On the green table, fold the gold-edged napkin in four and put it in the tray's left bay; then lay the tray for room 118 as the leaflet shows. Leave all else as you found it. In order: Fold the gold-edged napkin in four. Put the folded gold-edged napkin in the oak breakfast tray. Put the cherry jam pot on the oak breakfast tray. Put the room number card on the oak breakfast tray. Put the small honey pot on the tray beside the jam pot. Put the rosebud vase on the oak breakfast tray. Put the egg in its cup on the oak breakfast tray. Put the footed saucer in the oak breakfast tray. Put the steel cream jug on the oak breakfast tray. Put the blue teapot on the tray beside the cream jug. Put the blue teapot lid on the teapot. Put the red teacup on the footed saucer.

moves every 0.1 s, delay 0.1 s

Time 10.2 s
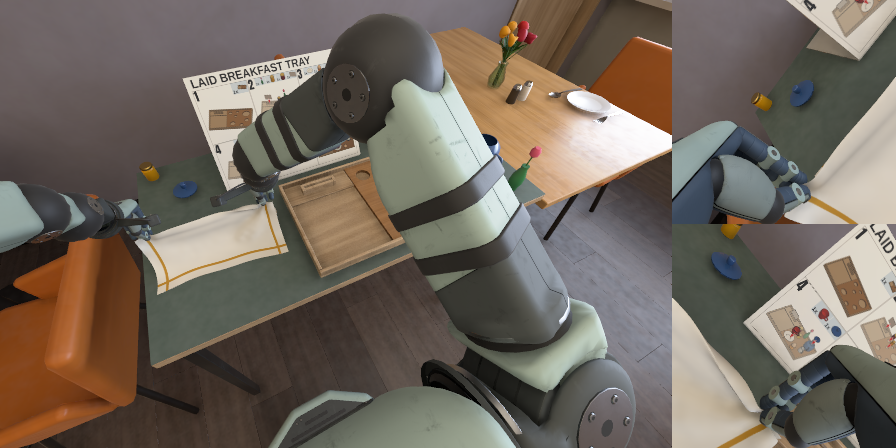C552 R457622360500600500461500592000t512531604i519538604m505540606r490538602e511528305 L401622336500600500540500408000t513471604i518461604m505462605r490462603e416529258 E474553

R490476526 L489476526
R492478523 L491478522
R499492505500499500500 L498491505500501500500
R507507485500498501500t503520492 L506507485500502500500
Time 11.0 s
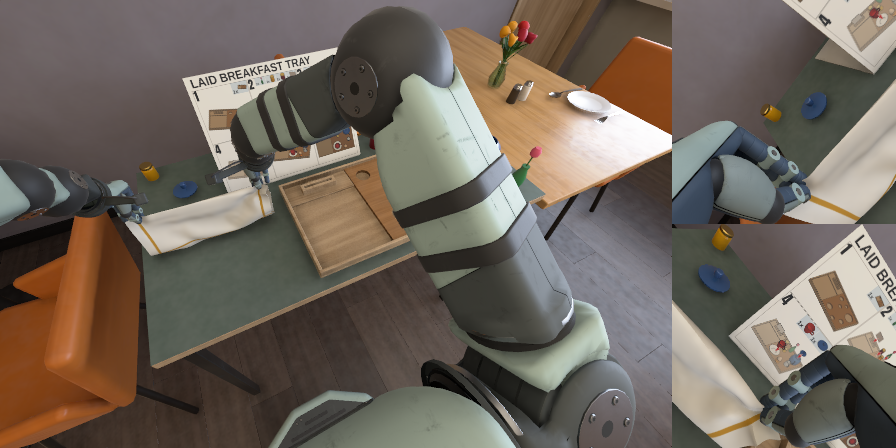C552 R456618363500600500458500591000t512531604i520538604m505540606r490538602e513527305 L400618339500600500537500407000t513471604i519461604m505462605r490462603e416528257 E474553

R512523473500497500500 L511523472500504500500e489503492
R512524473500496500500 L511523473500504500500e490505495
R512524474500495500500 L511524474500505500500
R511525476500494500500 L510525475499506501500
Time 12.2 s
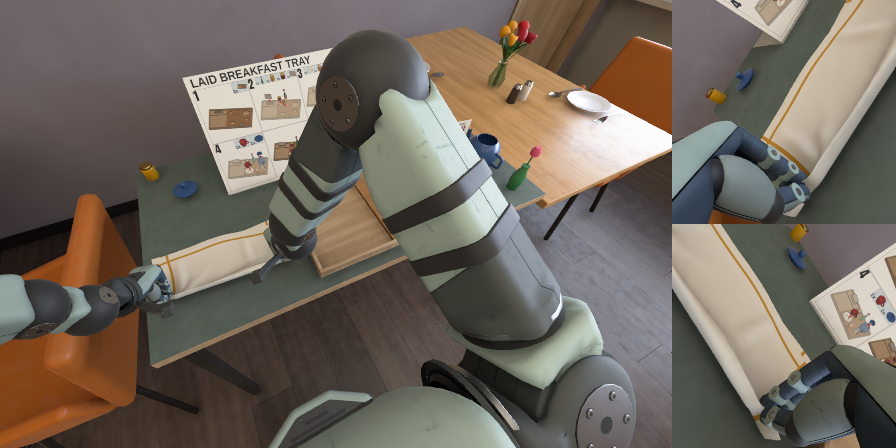C552 R468645333500600500443500582000t512532604i520539604m505540606r490538602e509531306 L413645309500600501521500402000t513471604i519461604m505462605r490462603e406534253 E474553

Rt501491501i499516501m499513500r500516500 Lt499507501i500484502m499483501r500486500
Rt501489501i500516501m499517501r500511500 Lt499509500i500484500m499486500r500485501
R500500500i499513500m500510499r501507499 L501499500t499509501m500490500r501491500
Rt500496500i499505500m500504499r500505500 L501499500500501500500t500504500i500495499
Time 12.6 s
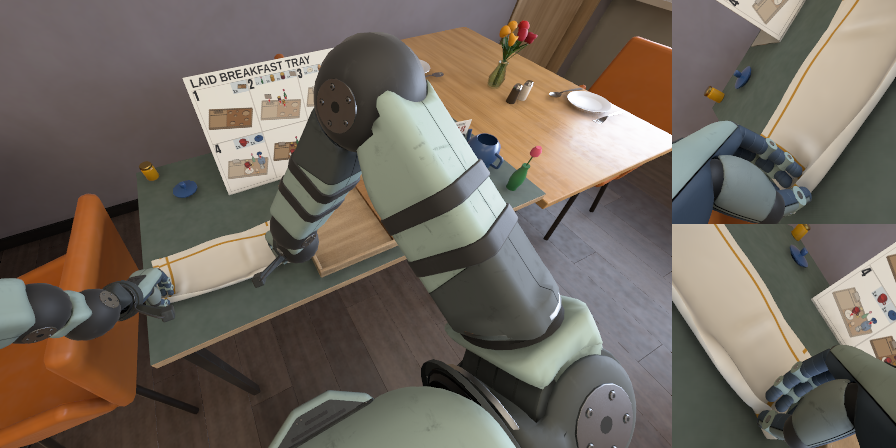C552 R469645333500600500443500582014t513526604i518552606m504553606r489552602e509531306 L413645309500600500521500402015t513475604i518448606m503448605r489448603e406534252 E474553

Rr500504500 Li500499500m500498500
R501499498500499500500 L501499498
R504499492500497500500 L504499493500502500500r500499500
R506498487500495500500 L507498487500505500500
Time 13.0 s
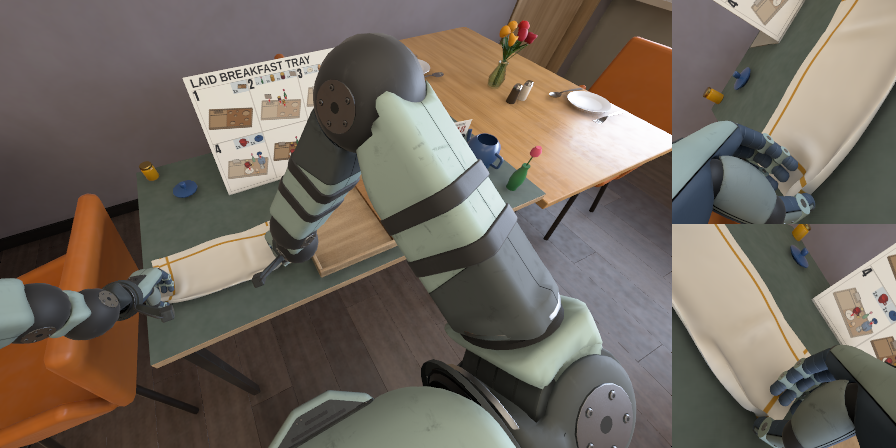C552 R469645333500600500443500582022t513522604i517557606m504557605r489557602e509532306 L413645309500600500520500402023t513478604i518443605m503443605r490444602e405534252 E474553

R507496484500492500500 L507496484500508500500
R507492484500491500500t500498500i500501500m500502500r500502500 L507493484500509500500t500502500i500498500m500498500r500498500
R504485490500490501500t500495500i500505500m500505500r500506500 L505485490500510500500t500505500i500495500m500494500r500495500
R502479496500489501500t500492500i500508500m500509500r500509500 L502478496500511500500t500508500i500491500m500491500r500491500
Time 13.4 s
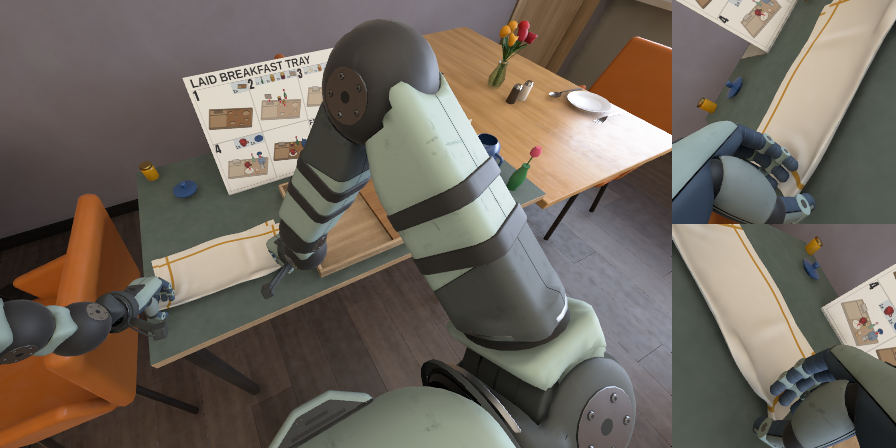C552 R472644327500600500435500576023t513522604i517557606m504557605r489557602e512529306 L415643303500600500510500400024t513479604i518443605m503443605r490442602e403533248 E474553

R502481499499491500500t500489500i500510500m500510500r500510500 L501480499500509500500t500510500i500490500m500490500r500490500
R501486499499494500500t500488500i500511500m500511500r500511500 L501486500500506500500t500511500i500489500m500489500r500489500
R500493499500496500500t500488500i500511500m500511500r500511500 L501493500t500512500i500489500m500489500r500489500
Rt500489500i500511500m500511500r500511500 L500497500500501500500t500512500i500489500m500489500r500489500
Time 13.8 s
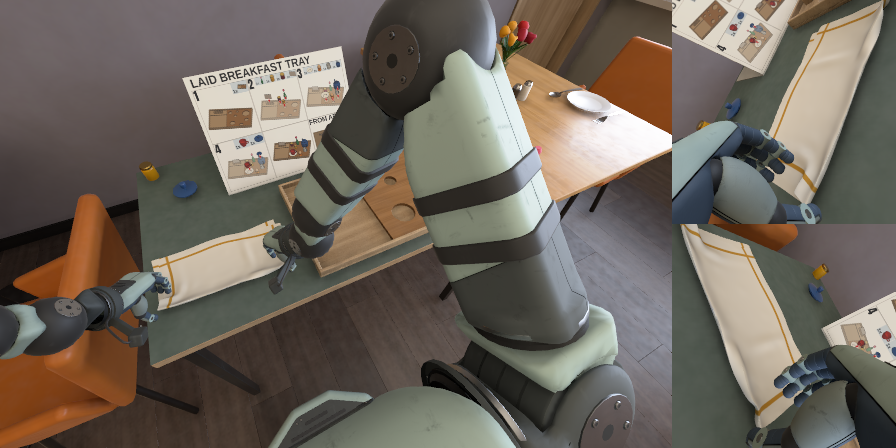C552 R472636326500600500425500566045t513511604i517568606m504568605r489569602e519523305 L416636302500600500496500400045t512489604i518432605m503431605r490431603e403528241 E474553

Rt500492500m500508500
R501499500
R500498499
R494495498500497500500i500501500
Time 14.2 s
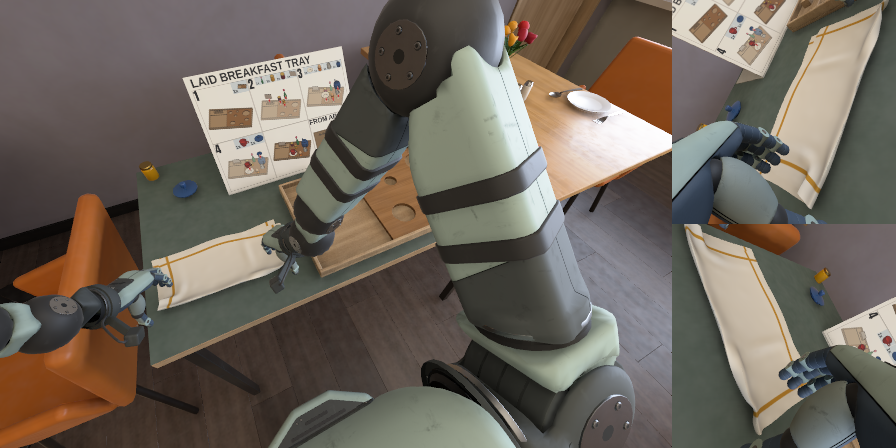C552 R472636326500600500424500565067t513499604i517579606m503579605r489579602e520522305 L416635302501600500495500400067t512501604i518421605m503421605r490420603e403527240 E474553

R486491497500493500500
R477487496500488500500 L501500499
R471484495500484500500
R468485494500483500500
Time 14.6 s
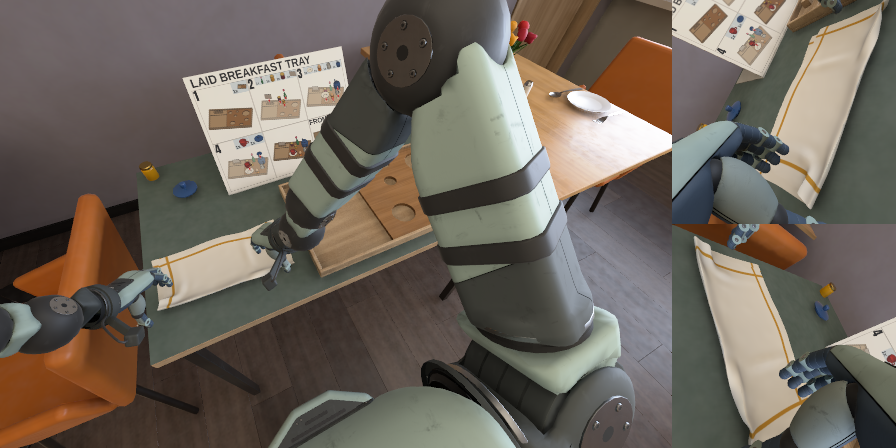C552 R467633325500600500420500559068t513499604i518580606m503580605r489580602e520521304 L415635302501600500496500400068t512501604i518421605m503421605r490420603e403527241 E474553

R467487494500483500500
R467491494500483500500
R467493494500483501500
R467495494499483501500
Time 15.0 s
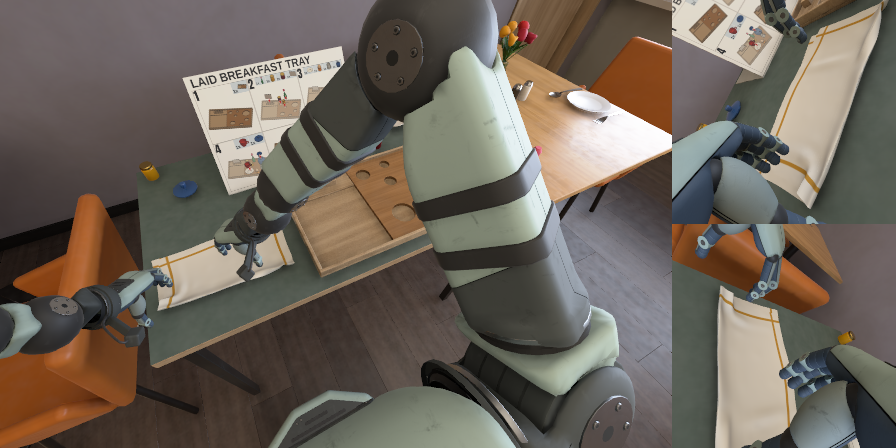C552 R451627323501600501406500534068t513499604i518580606m503580605r489580602e517522303 L416635302501600500496500400068t512501604i518421605m503421605r490420603e403527241 E474553

R468496494500483500500
R468496494500483500500
R468497494500483500500
R468499494500483500500
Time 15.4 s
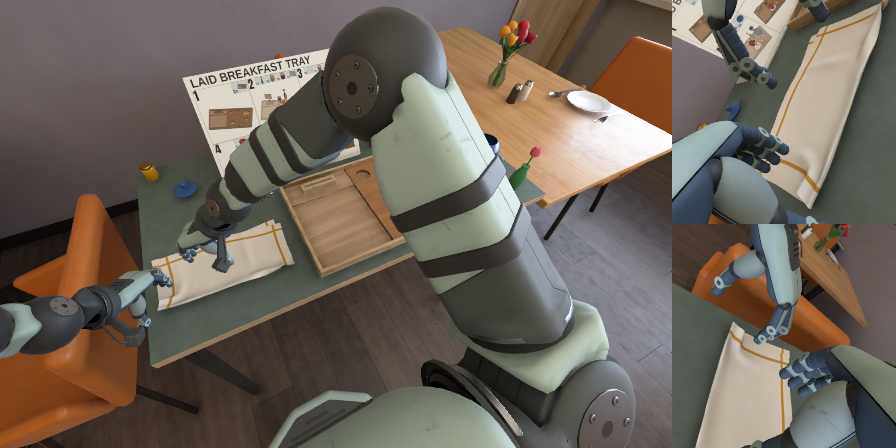C552 R438625320500600500401500511068t513499604i518580606m503580605r489580602e511528304 L416635302501600500496500400068t512501604i518421605m503421605r490420603e403527240 E474553

R468501494500483501500
R472503495500485501500
R476504496500487500500
R482504495500490500500
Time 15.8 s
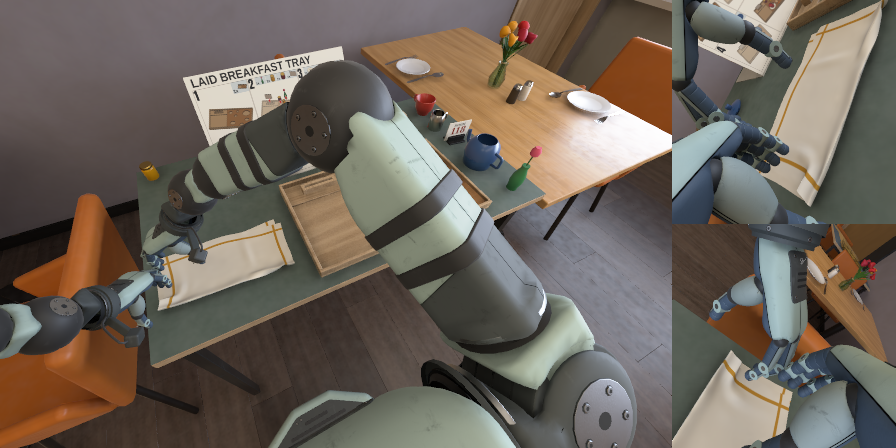C552 R422626317500600500401500483065t513499604i517574606m503580605r489580602e503537305 L415636302500600500496500400068t512501604i518421605m502422605r490420603e403527241 E474553

R487503495500494501500i501514498 L506495502m502496500
R494503494499497500500i502516498 L506491502501505501500m502494499
Ri503513497 L506487499500510501500m501496499
R501500496500499500500i503510498 L506484497500515501500m501500500r501496499
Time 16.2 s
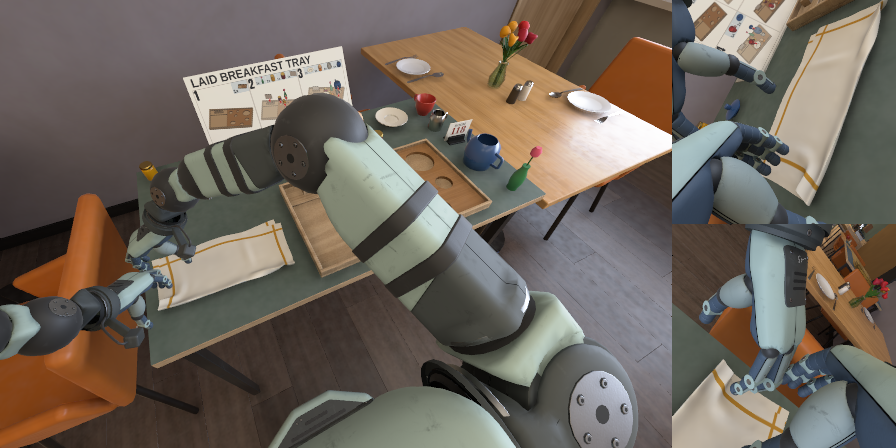C552 R416627317500600500404500474067t513499604i516577606m503580605r489580602e499543305 L416635301501600500494500400069t512501604i518421605m503420605r489423603e403527240 E474553

R502499499i501500500 L507484495500518501500m500501500r500499499e496496486
Ri500495501 L508486494500519500500
L508488494500519500500
L508491494500519500500
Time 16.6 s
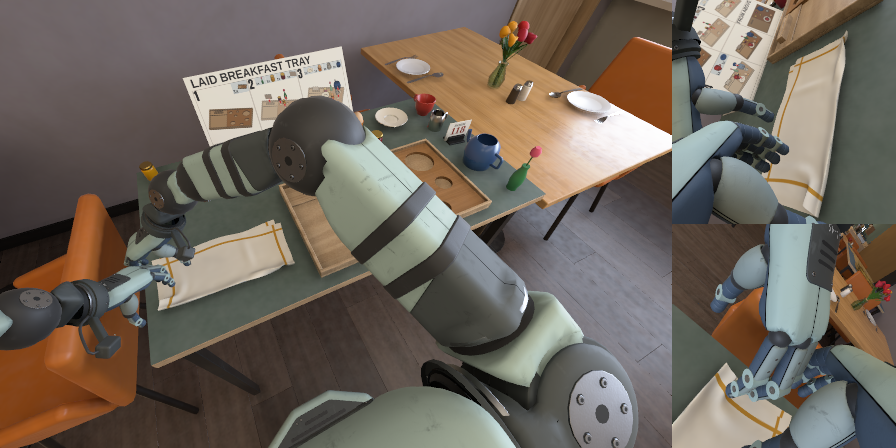C552 R416627316500600500404500473071t513499604i518585604m503580605r489580602e498543305 L418629300500600500473500404069t512501604i518421605m504420605r490420602e402525234 E474553

L508493494500518500500
L508495493499518500500
L508496493499519500500
L508498494500519500500
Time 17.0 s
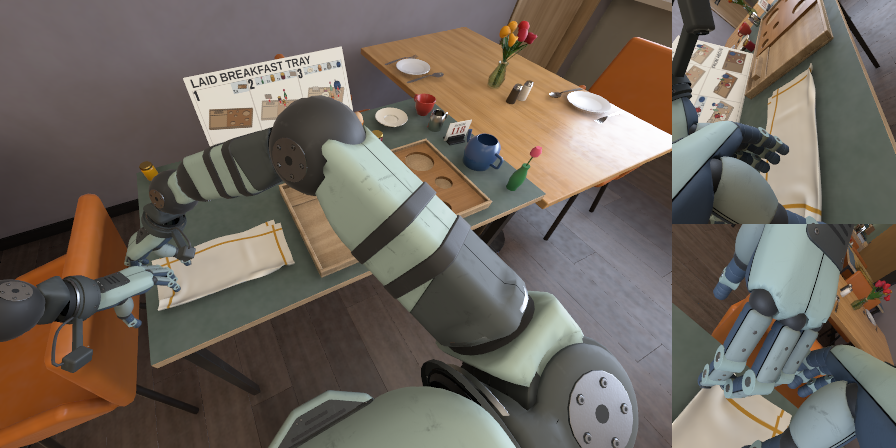C552 R416627316500600500404500473069t513499604i518580605m503580605r489580602e498543305 L422625297500600500444500417069t512501604i518421605m503420605r490420602e402524232 E474553

L508500494500518500500
L508503494500517500500
L507504495500515500500
L505504497500511501500
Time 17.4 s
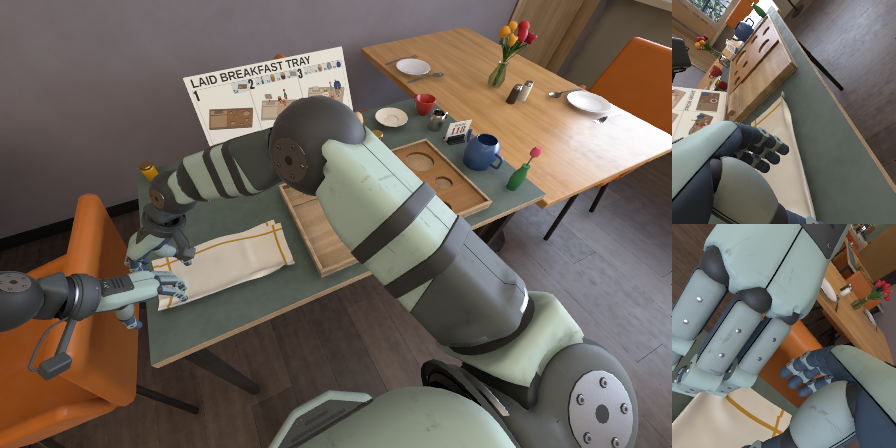C552 R416627316500600500404500473069t513499604i518580605m503580605r489580602e498543305 L425626295501600500423501436069t512501604i518421605m503420605r490420602e403524234 E474553

L504503497500507501500
hold
L502500499500501500500
hold
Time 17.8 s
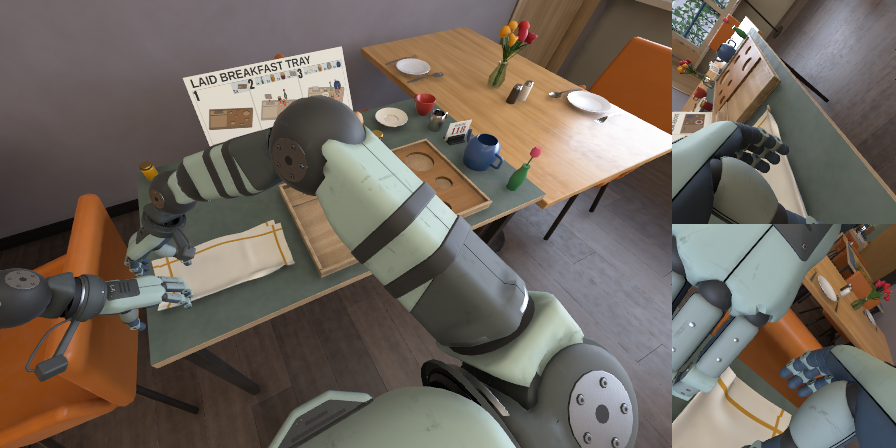C552 R416627316500600500404500473069t513499604i518580605m503580605r489580602e498543305 L426627293500600500416500445069t512501604i518421605m503420605r490420602e403525236 E474553

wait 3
R501499500
hold
R502500500
hold
hold
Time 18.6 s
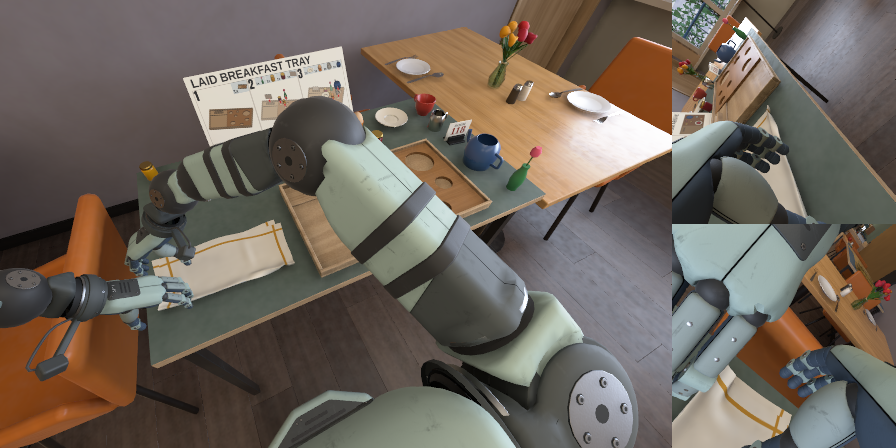C552 R416628316500600500404500473069t513499604i518580605m503580605r489580602e498543305 L426627294500600500416500446069t512501604i518421605m503420605r490420602e403525237 E474553

hold
B502496500
B508486500
B517473500
B523462500
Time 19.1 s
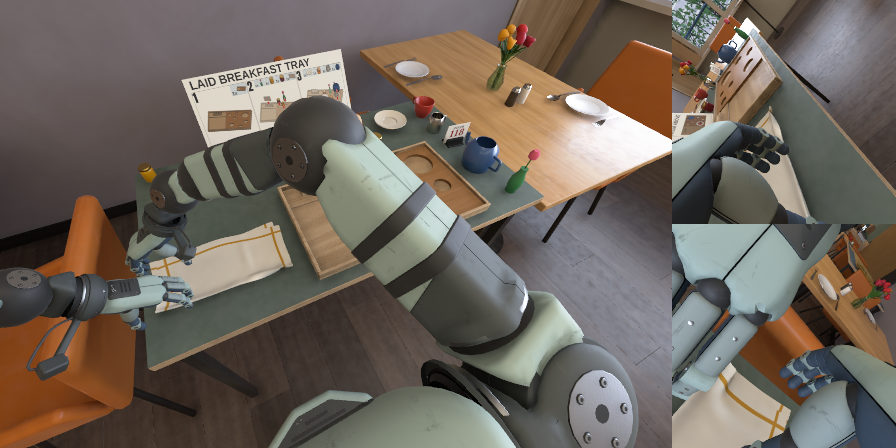C552 R416627317500600501404501473069t513499604i518580605m503580605r489580602e499544306 L427627295500600501416501446069t512501604i518421605m503420605r490420602e403525238 E474553

R504500505 B525457500
B524460500
B519469500
B510482500
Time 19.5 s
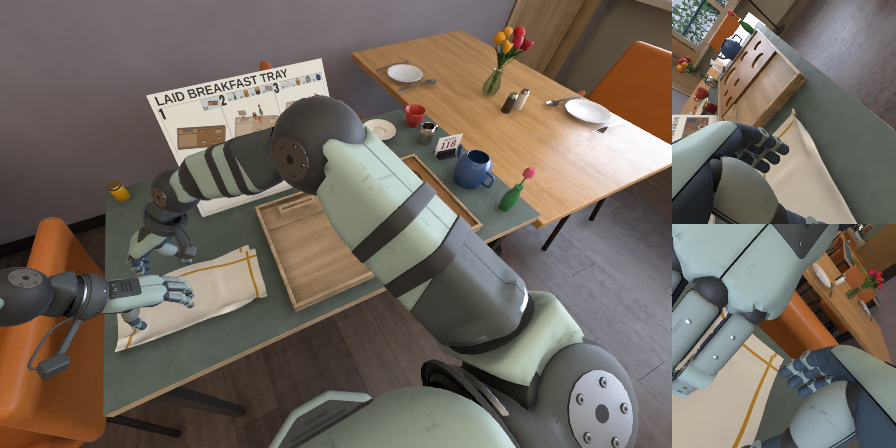C553 R415627316500600499404500473069t513499604i518580605m503580605r489580602e496543301 L425627293499600500416499446069t512501604i518421605m503420605r490420602e401525233 E474553

hold
hold
hold
hold
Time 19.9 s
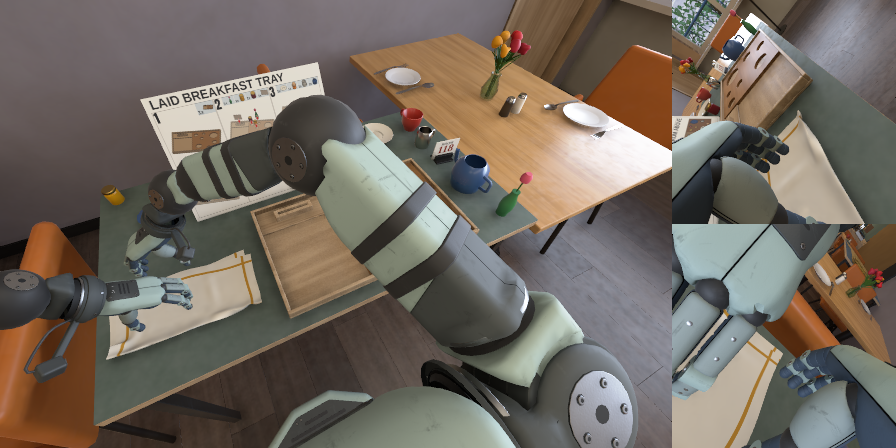C552 R416627316500600501404500473069t513499604i518580605m503580605r489580602e499543305 L426627293500600501416500446069t512501604i518421605m503420605r490420602e403525237 E474553

hold
hold
hold
hold
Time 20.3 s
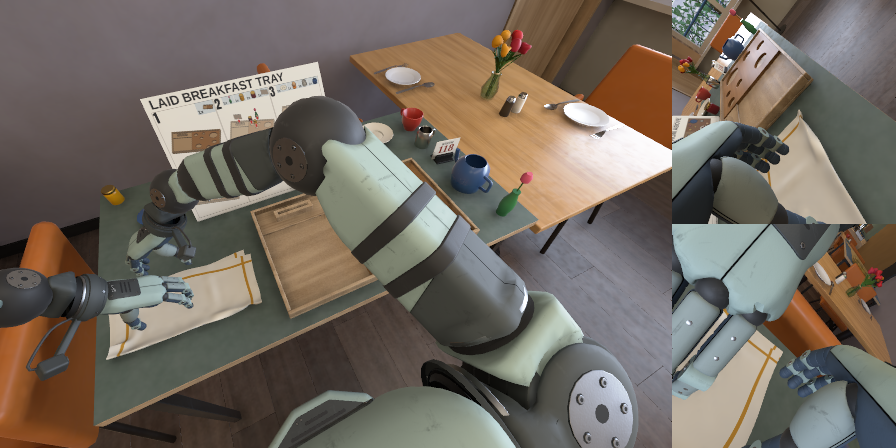C553 R416628316500600500404500473069t513499604i518580605m503580605r489580602e498544305 L426627293500600500416500446069t512501604i518421605m503420605r490420602e403525236 E474553

hold
hold
R504509503500501500500 L503508503500501500500
R505517505 L504517505
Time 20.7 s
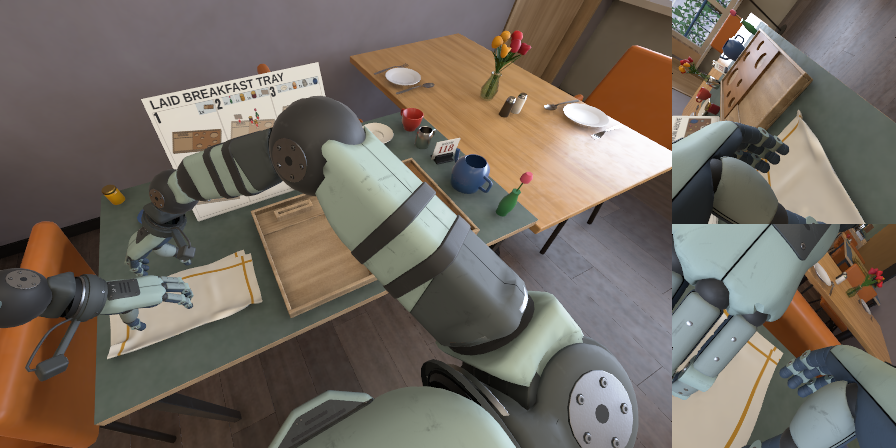C552 R416628316500600500404500473069t513499604i518580605m503580605r489580602e498544305 L426628294500600500416500446069t512501604i518421605m503420605r490420602e403525237 E474553

R504519504500501500500 L503519504500501500500
R503516502 L502515501
R503509499 L502508499
hold
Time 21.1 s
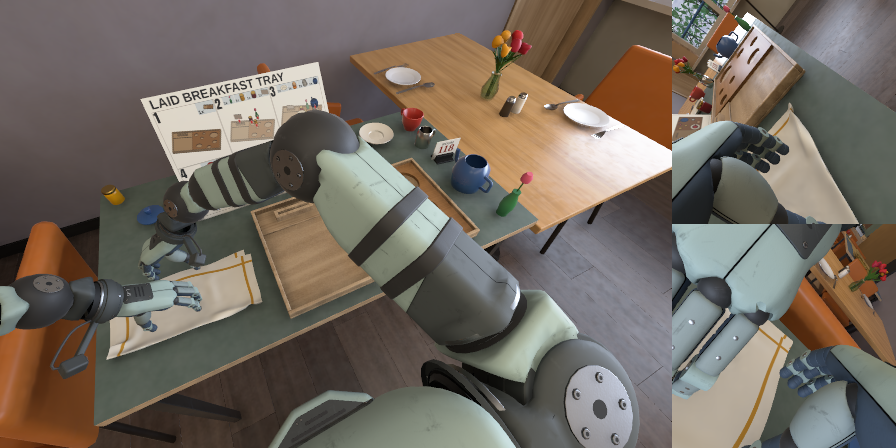C553 R417636318501600500403500474069t513499604i518580605m503580605r489580602e498548306 L427635295500600500415500447069t512501604i518421605m503420605r490420602e402530242 E474553

hold
R501499500
hold
R501501500 L500501500
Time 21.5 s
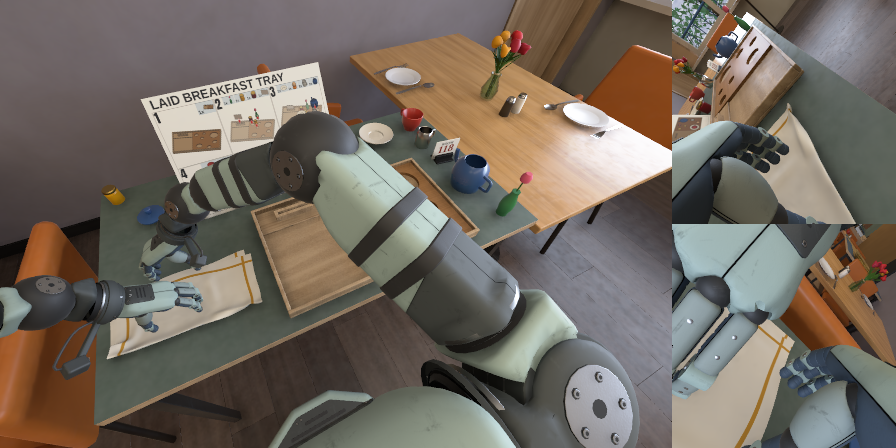C552 R417636318500600500403500474069t513499604i518580605m503580605r489580602e497548307 L427635295500600500415500447069t512501604i518421605m503420605r490420602e401531242 E474553

R501507500 L500508502
R501515501e500517508 L500515504
R501519502 L499518505
R501518503 L499518504
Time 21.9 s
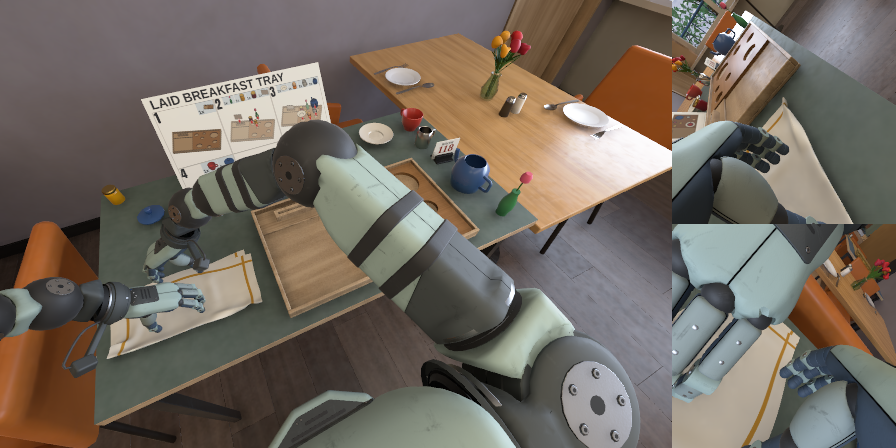C552 R417640318500600500403500474069t513499604i518580605m503580605r489580602e497552308 L426640296500600500415500447069t512501604i518421605m503420605r490420602e401533245 E474553

R501515501 L500515502
R501511499 L501512500
R501509498 L501510499
R502509499 L501509499
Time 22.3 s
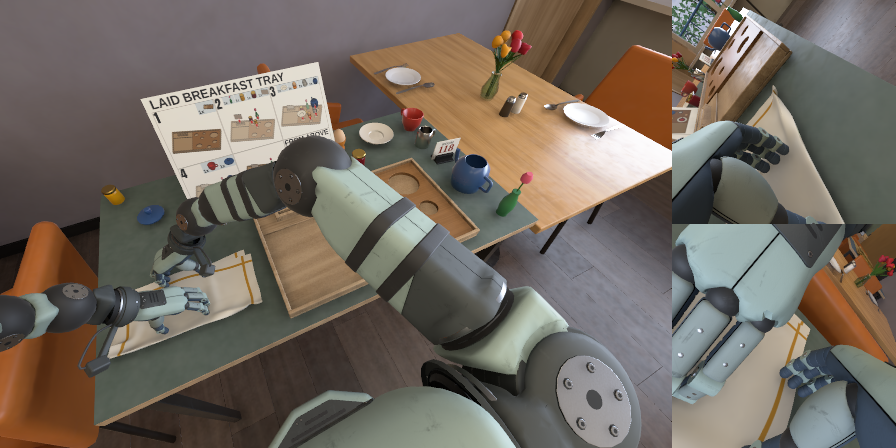C552 R417646319500600500403500474069t513499604i518580605m503580605r489580602e497557309 L426646297500600500415500447069t512501604i518421605m503420605r490420602e400539249 E474553

R502505500
R502504500 Lm500500501
hold
Rm500500501
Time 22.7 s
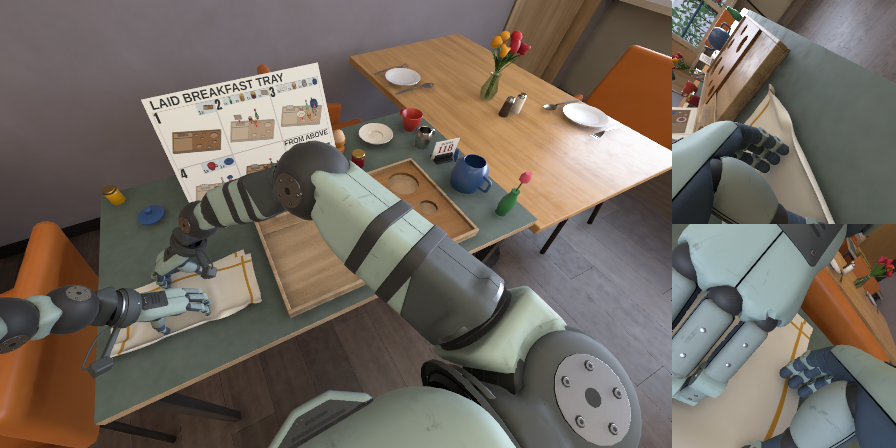C552 R416648319499600500403499474068t513499604i518580605m504579604r489580602e496559310 L426648298501600501415501447069t512502604i518421605m503421605r490420602e399541250 E474553

Rt500502500i500496500m500497501r500499500 Lt500497500i500501500m500502501r500503500
Rt500506500i500492501m500494501r500496500 Lt500494500i500505500m500506501r500506500
Rt500509500i500490501m500491501r500492500 Lt500491500i500508500m500509500r500509500
Rt500511500i500489500m500488501r500490500 Lt500488500i500510500m500512500r500510500
Rt500511500i500488500m500488500r500489500 Lt500487500i500511500m500512500r500511500
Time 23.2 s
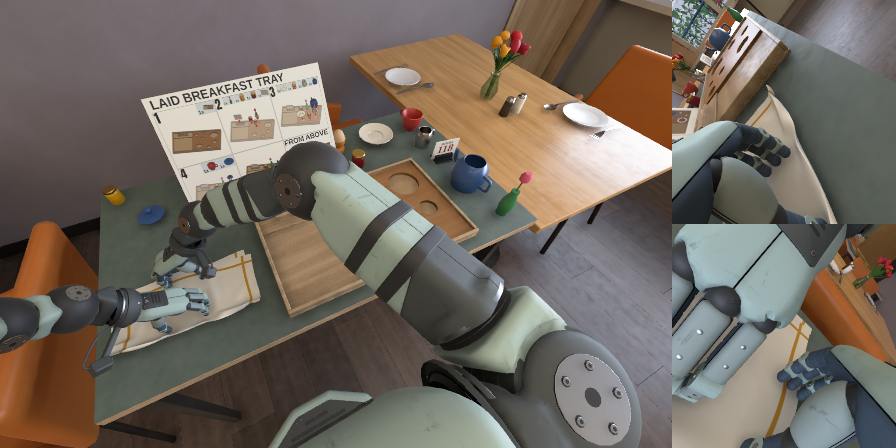C552 R416648319499600500403499474056t513506604i518573606m504576605r489574602e496559310 L426648298501600501415501447060t512498604i518426605m503425605r490427602e399541250 E474553

Rt500511500i500489500m500488500r500489500 Lt500487500i500512500m500512500r500511500
Rt500510500i500495500m500488500r500490500 Lt501488500i500512500m500511500r500505500
Rt500503500i500495500m500495500r500495500 Lt501489500i500511500m500505500r500505500
Rt500503500i500494500m500495500r500496500 Lt501496500i500499500m500504500
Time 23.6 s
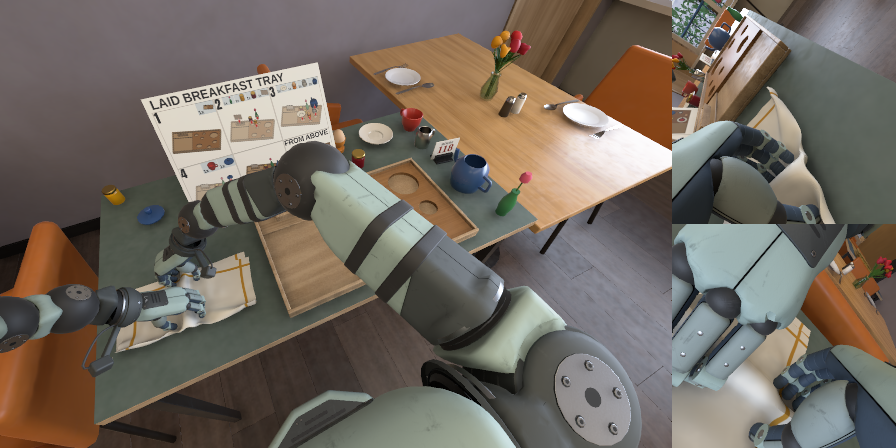C552 R416648319499600500403499474034t513518605i518565606m504563605r489561602e496559310 L426647298501600501415501447038t512487604i518434606m504439605r490438602e399541250 E474553

Rt500503500m500496500 Lt500496500
Ri500494500 Lt500496500
Rt500507499i500494499r500497500 Lt500499500i500501500m500499500r500501500
Rt501515496i499488498m500496499r500496500 Lt501493499i500506500m500502500r500502500
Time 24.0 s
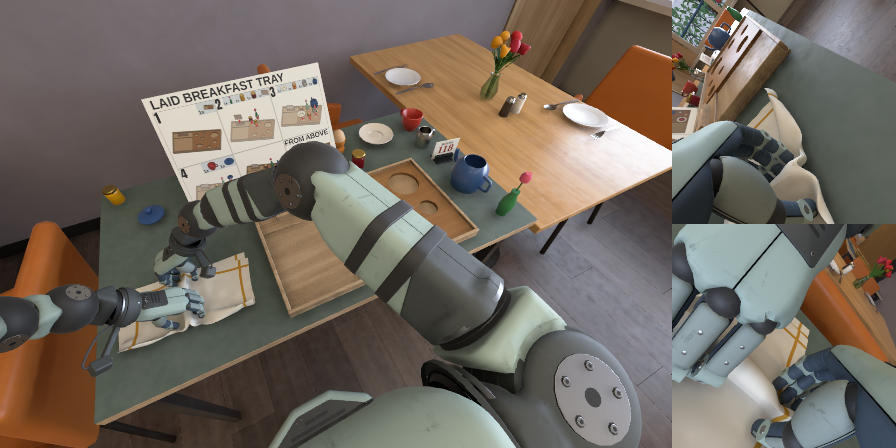C552 R416648319499600500403499474028t513520605i518563606m504560605r489558602e496559310 L426648298501600501415501447033t512483604i518433605m504441605r490441602e399541250 E474553

Rt502520493i499485496m500494498 Lt502485497i500511499m500505499
Rt501516495m500494499r500497500 Lt502479494i499514497m500507498r500502500
Ri500492498m500495499r500497500 L500504498499500501500t502482494i499514497m500507498r500503500
Ri500495499m500496500r500497500 Li500512498m500506499r500504500
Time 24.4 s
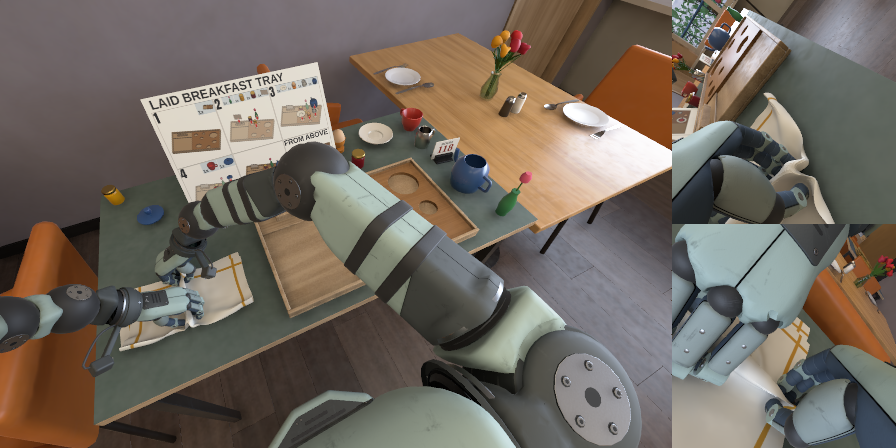C552 R416648319499600500403499474001t514538599i517551603m504554603r489554603e496559309 L426648298501600501415501447011t514467601i517442604m504446604r490443602e399541250 E474553

Rt500505498i500494499m500496500r500497500 Lt500495499r500504500
Rt500506498i500494499r500497500 Lt500496500i500506499m500504500r500504500
Rt500507497i500493498m500497499 Lt500495499i500506499m500504499r500504500
R502501499t500508497i500492498m500496499r500497500 L500501498t500494498i500507498m500505499r500504500
